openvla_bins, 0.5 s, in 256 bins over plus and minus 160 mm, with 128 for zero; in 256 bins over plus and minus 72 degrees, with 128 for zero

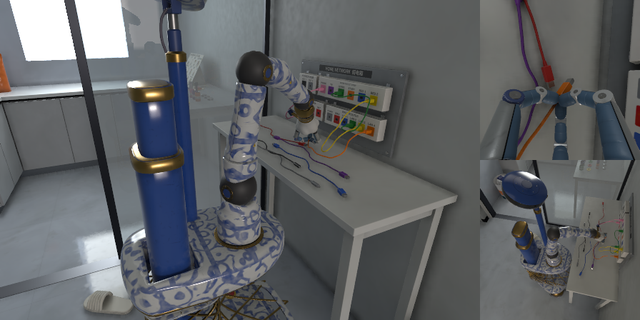R 291 -85 1244, 28 51 81, 95 -28 -15, 2, tips 0 -10 132, 6 3 129, -8 6 132. Base. Camera 443, -1 -92 -39

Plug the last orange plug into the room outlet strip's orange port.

85 105 112 116 113 144 0 128 129 128 127 127 127 130 127 127 128 128 128
